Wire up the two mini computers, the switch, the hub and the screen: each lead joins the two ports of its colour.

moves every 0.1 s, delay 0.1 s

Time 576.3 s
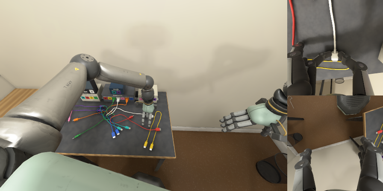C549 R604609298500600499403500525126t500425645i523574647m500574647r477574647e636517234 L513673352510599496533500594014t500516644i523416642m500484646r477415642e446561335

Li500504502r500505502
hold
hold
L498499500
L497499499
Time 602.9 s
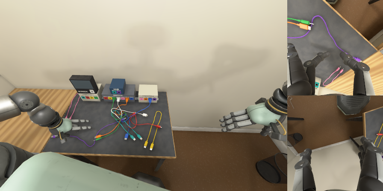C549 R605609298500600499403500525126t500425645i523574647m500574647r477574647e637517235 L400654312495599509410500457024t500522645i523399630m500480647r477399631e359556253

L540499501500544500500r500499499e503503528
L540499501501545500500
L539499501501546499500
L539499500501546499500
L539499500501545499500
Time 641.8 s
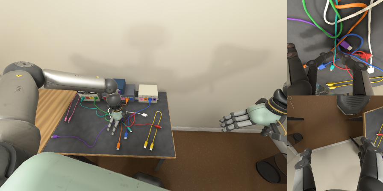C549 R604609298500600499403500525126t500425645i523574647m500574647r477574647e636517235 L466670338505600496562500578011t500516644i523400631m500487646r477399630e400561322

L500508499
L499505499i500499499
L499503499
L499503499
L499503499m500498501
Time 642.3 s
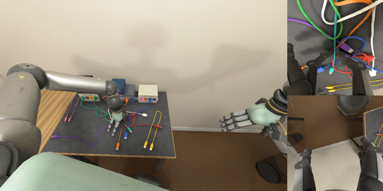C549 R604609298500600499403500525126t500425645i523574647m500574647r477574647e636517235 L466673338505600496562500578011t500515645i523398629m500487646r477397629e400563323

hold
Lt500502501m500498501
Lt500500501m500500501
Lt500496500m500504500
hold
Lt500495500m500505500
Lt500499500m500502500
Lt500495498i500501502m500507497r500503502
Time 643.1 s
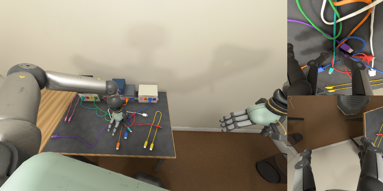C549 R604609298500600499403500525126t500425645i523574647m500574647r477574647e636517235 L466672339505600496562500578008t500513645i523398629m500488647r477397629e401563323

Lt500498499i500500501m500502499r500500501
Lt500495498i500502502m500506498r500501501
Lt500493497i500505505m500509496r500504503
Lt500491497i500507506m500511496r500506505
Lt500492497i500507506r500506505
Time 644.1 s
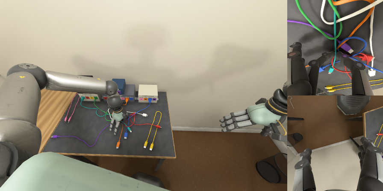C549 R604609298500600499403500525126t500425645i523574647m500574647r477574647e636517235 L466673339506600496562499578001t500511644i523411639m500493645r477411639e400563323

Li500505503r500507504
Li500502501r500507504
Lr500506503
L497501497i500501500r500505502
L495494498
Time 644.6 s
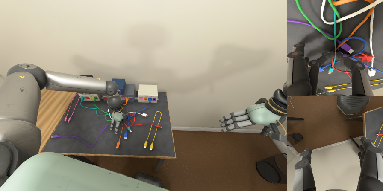C549 R604609298500600499403500525126t500425645i523574647m500574647r477574647e636517235 L466673339506600496562499578001t500511644i523416643m500493645r477420644e400563323

L493486500i500502501r500502501
L493480503i500503501
L493479502i500503502
L493479502i500503501
L493479502i500503501
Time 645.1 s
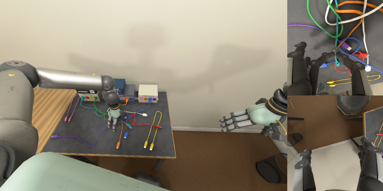C549 R604609298500600499403500525126t500425645i523574647m500574647r477574647e636517235 L463664339505600496562500578001t500511644i523419644m500493645r477422645e397559321

L492479502i500501500
L492480502i500501500
L492480502
L493482501
L495489500
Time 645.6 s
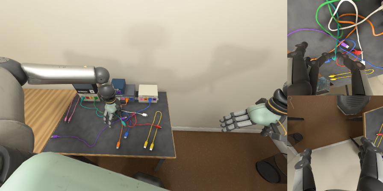C549 R604609298500600499403500525126t500425645i523574647m500574647r477574647e636517235 L458653341505600496562500578001t500511644i523422645m500493645r477423645e392554317

hold
hold
hold
hold
hold
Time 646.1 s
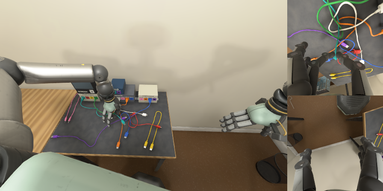C549 R604609298500600499403500525126t500425645i523574647m500574647r477574647e636517235 L458652341505600496562500578001t500511644i523422645m500493645r477423645e391553317

hold
hold
hold
hold
hold
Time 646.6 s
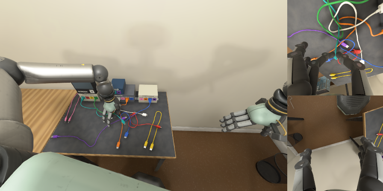C549 R604609298500600499403500525126t500425645i523574647m500574647r477574647e636517235 L458652341505600496562500578001t500511644i523422645m500493645r477423645e391553317

hold
hold
hold
hold
hold
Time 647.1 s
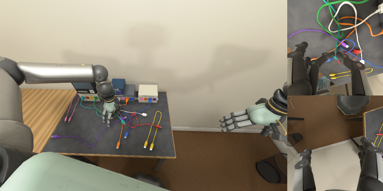C549 R604609298500600499403500525126t500425645i523574647m500574647r477574647e636517235 L458652341505600496562500578001t500511644i523422645m500493645r477423645e391553317

hold
L496501488500507500500e495499497
L492504477500516500500e491498494
L489507471500522500500
L489510471500525500500
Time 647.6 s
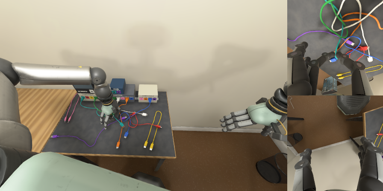C549 R604609298500600499403500525126t500425645i523574647m500574647r477574647e636517234 L455653335504600495574500567001t500511644i523422645m500493645r477423645e389553315

L489517475499528500500
L491522483500529500500
L494526494500529500500
L497528504500527500500
L499527509500523500500
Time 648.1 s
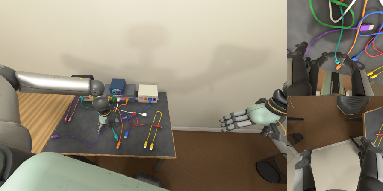C549 R604609298500600499403500525126t500425645i523574647m500574647r477574647e637517235 L451665327501600493598500520001t500511644i523422645m500493645r477423645e387557313

L500524511500519500500e513506511
L500514507501511500500
L500503502
Lm500510496
hold
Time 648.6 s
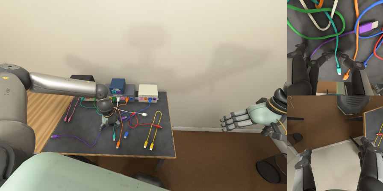C549 R604609298500600499403500525126t500425645i523574647m500574647r477574647e636517235 L451673330500600493600500497001t500511644i523422645m500493645r477423645e392560317

hold
hold
L499493498500501508500
L498487497500502516500
L500484496501502522500t500492497e554491532
L501485495501502526500e571487535
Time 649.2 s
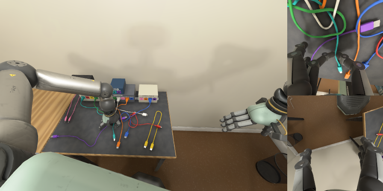C549 R605609298500600499403500525126t500425645i523574647m500574647r477574647e637517235 L450670330488599493599512496001t500511644i523422645m500493645r477423645e399558322

L500489497501502529500e588487532
L500494498502502530500e598492524
L500500500503502527500e595499512
L499506501502503522500e581506502
Re499500502 L499508502501503514500e555509497
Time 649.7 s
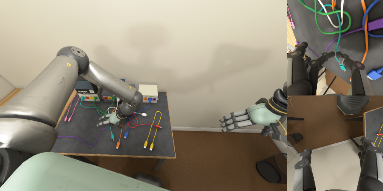C549 R604609298500600499403500525126t500425645i523574647m500574647r477574647e636517235 L449666329441581498581559494001t500511644i523422645m500492645r477423645e443554335

L499508503501502507500e531508496
L498507503e517504498
L498506502e509502499
L499502501500501500500e506500499
hold
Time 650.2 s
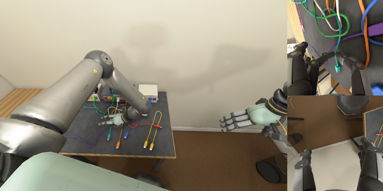C549 R604609298500600499403500525126t500425645i523574647m500574647r477574647e636517235 L449670330430572500571570492001t500511644i523422645m500492645r477423645e460557334

hold
hold
hold
hold
hold
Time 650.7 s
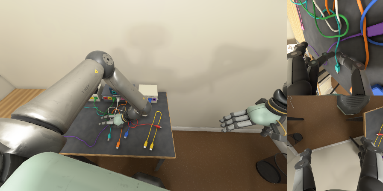C549 R604610298500600499403500525126t500425645i523574647m500574647r477574647e636517235 L449671330430572501571570492001t500511644i523422645m500492645r477423645e461557334

L498500499
hold
hold
hold
L498499500t500494497i500498499m500508496r500497499
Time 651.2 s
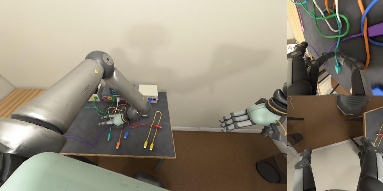C549 R604610298500600499403500525126t500425645i523574647m500574647r477574647e636517235 L448671330430572501571570492001t500511644i523422645m500492645r477423645e461557334

L497498500t500501499i500489495m500500499r500488494
L497497499t500508500i500480488m500491500r500482490
L497497499t500511501m500488502r500486492
L497498500t500510501i500487491m500488502r500488491
L498497500i500491493m500493501r500491492
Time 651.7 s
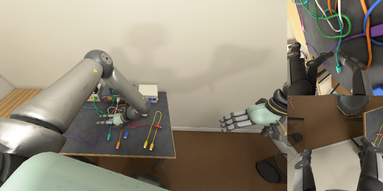C549 R604609298500600499403500525126t500425645i523574647m500574647r477574647e636517235 L448670330430572501571570492012t500516644i523406636m500486646r477406637e460556334

L502495499t500503500m500497500
L508491499500499499500t500501500e509489498
L515486499500497497500e509481498
L520482499500494493500e499475499
L524483499500488485500e474473502
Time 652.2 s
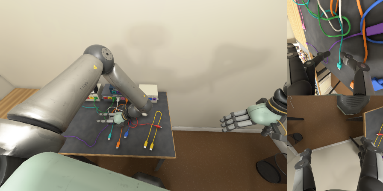C549 R604609298500600499403500525126t500425645i523574647m500574647r477574647e636517234 L451666330432573500573568493025t500522645i523399630m500480647r477402633e462551334

L525486499500483477500r500498498e446479504
L524490499501480474500e434487502
L523494499503480474500e436494497
L525496498506480475500r500497498e437504493
L526496498507480476500e439516490
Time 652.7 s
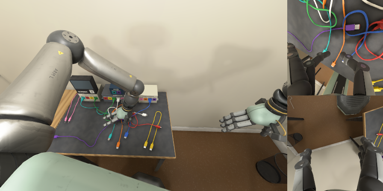C549 R604609298500600499403500525126t500425645i523574647m500574647r477574647e636517235 L466660330468594486592535520025t500522645i523399630m500480647r477404635e436541334

L525496498507483479500r500496497e450517489
L521497499507487484500r500495496
L513499499504492491500
L505499499
hold
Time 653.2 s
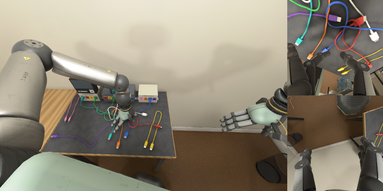C549 R604609298500600499403500525126t500425645i523574647m500574647r477574647e636517235 L479658330503600494588500548025t500522645i523399630m500480647r477399630e414546329

hold
L500505498500489500500
L502510498500476500500
L502511498501470500500
L502511499501467500500
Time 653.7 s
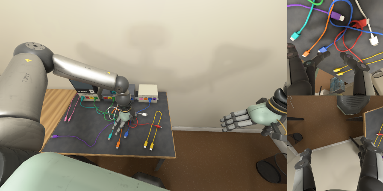C549 R604609298500600499403500525126t500425645i523574647m500574647r477574647e636517235 L480660330504600494578500562025t500522645i523399630m500480647r477397629e414549329

L502511498500466500500
L502512498500467499500e500512500
L501516499500475500500
L501519499500485500500
L501512499500494500500
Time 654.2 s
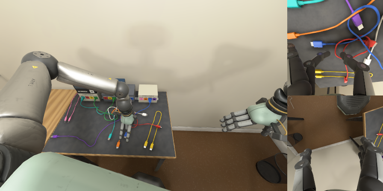C549 R604609298500600499403500525126t500425645i523574647m500574647r477574647e636517235 L481668330506600498530500595025t500522645i523399630m500480647r477397629e414556330

L500503499
hold
hold
hold
hold
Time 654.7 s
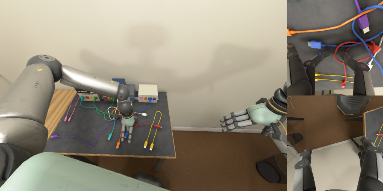C549 R604609298500600499403500525126t500425645i523574647m500574647r477574647e636517235 L482671329506600498525500597025t500522645i523399630m500480647r477397629e414559330

hold
L500499500
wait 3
Lt500496500m500503500
Lt500495500m500505500
L500499499t500495500m500505500
Lt500495500m500505500
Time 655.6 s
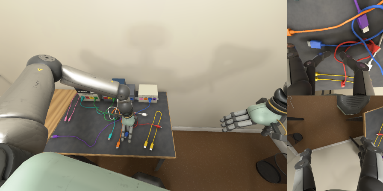C549 R604609298500600499403500525126t500425645i523574647m500574647r477574647e636517235 L482671330506600498525500597021t500520645i523399630m500482647r477397629e414559330

L499499499t500495500m500505500
L499499499t500495500m500505500
Lt500495500m500505500
Lt500495500m500505500
Lt500495500m500505500
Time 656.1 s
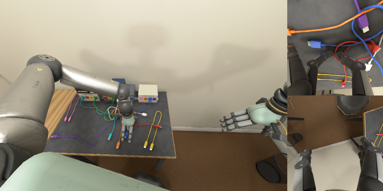C549 R604609298500600499403500525126t500425645i523574647m500574647r477574647e636517235 L482670329506600498525500597007t500513645i523399630m500489647r477397629e414559330

Lt500495500m500505500
Lt500495500m500506500
Lt500494499m500506499
Lt500500499m500500499
Lt500504498m500496498
Lt500508498m500492498
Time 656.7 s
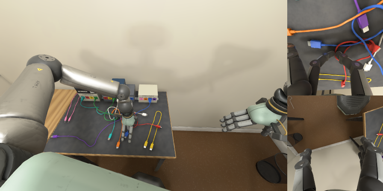C549 R604609298500600499403500525126t500425645i523574647m500574647r477574647e636517235 L482670329506600498525500597001t500510646i523399630m500491648r477397629e414559330

Lt500509498m500491498
Lt500506500m500495500
Lt500502501
Lt500500501
hold
L499500499m500501500
L499503499
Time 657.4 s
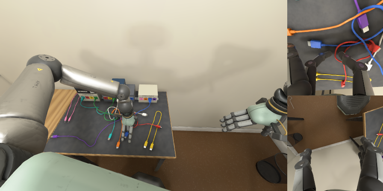C549 R604609298500600499403500525126t500425645i523574647m500574647r477574647e636517235 L482670329506600498525500597016t500518645i523399630m500484646r477397629e414559330

L500506499
L500504499
hold
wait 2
Lt500496500m500503500
Lt500495500m500504500
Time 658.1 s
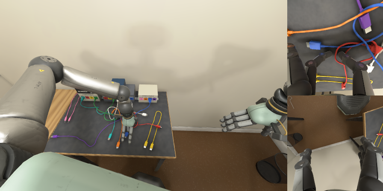C549 R604609298500600499403500525126t500425645i523574647m500574647r477574647e636517235 L482672329506600498525501597015t500517645i523399630m500485646r477397629e415560330

Lt500495500m500504500
Lt500495500m500504500
Lt500495500m500504500
Lt500495500m500504500
Lt500495500m500504500
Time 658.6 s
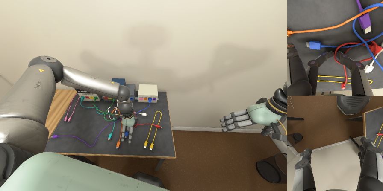C549 R604609298500600499403500525126t500425645i523574647m500574647r477574647e636517235 L482672329506600498525500597003t500510645i523399630m500490646r477397629e415560330

Lt500494500m500505500
Lt500494500
Lt500493499m500507499
Lt500495498m500506498
Lt500491496i500501500m500512495r500503502
Lt500488494i500504503m500517492r500506505
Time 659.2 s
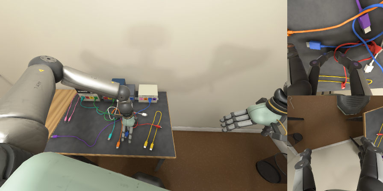C549 R604609298500600499403500525126t500425645i523574647m500574647r477574647e636517235 L482672329506600498525500597000t500507646i523399630m500491648r477397629e415560330

Lt500488494i500507505m500518492r500506505
Li500506505m500517492r500506505
Li500504503r500506505
Lr500507505
Li500502501r500507504
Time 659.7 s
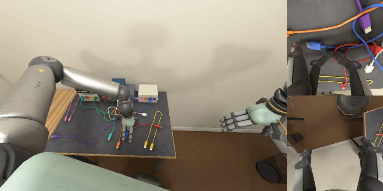C549 R604609298500600499403500525126t500425645i523574647m500574647r477574647e636517235 L482672329506600498525500597000t500505645i523409639m500493647r477406636e415560330

Lr500506504
Li500501501r500507504
Li500503502r500507504
Lr500505503
Li500501501r500504502
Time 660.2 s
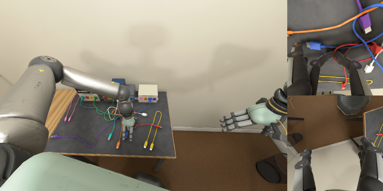C549 R604609298500600499403500525126t500425645i523574647m500574647r477574647e636517235 L482672329506600498525500597000t500505645i523412641m500493647r477417643e415560330

L499495500501499500500
L498488501501497500500
L498482501500496499500i500499499r500502501
L497480501500496500500
L496480502500496500500
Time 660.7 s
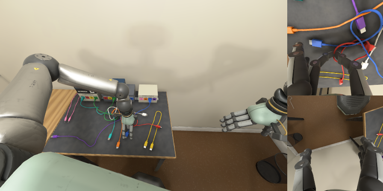C549 R604609298500600499403500525126t500425645i523574647m500574647r477574647e636517234 L481667330507600499521500598000t500505645i523413641m500493647r477420645e413557329

L496480503500496500500i500502501
L497486502499497500500i500504502
L498493500
Li500504502
Li500504502
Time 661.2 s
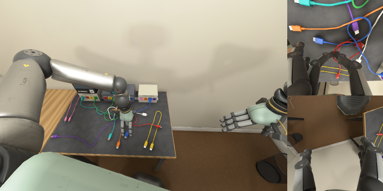C549 R604609298500600499403500525126t500425645i523574647m500574647r477574647e636517235 L480660331507600498516500599000t500505645i523416642m500493647r477421645e410553328

Li500504502
L498494500501497500500
L493485501501493500500i500503501
L489479502500488500500e488486494
L486477501499484500500i500502501
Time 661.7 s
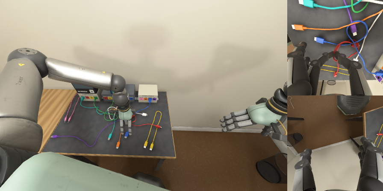C549 R604609298500600499403500525126t500425645i523574647m500574647r477574647e636517234 L478656332507600500509499600000t500505645i523421645m500493647r477421645e408552327

L485476501500483500500
L485476500500483500500
L483477499500483500500
L483479499500486500500
L488485498500491500500
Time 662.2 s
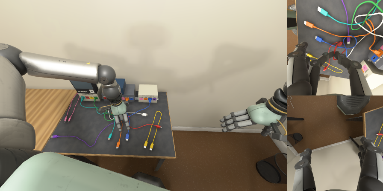C549 R604609298500600499403500525126t500425645i523574647m500574647r477574647e636517235 L470643333507600502477500597000t500505645i523422645m500493647r477421645e398546321

L494493499
L499498500500499500500
hold
hold
hold
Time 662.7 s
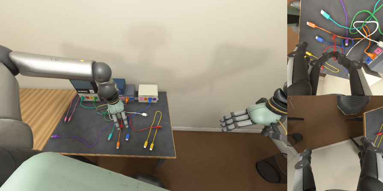C549 R604609298500600499403500525126t500425645i523574647m500574647r477574647e636517235 L468641333507600502471500596000t500505645i523422645m500493647r477421645e395544318

hold
L507499492497491499500
L516499486494482498500
L520499483493476497500
L520500482493471495500e503503503
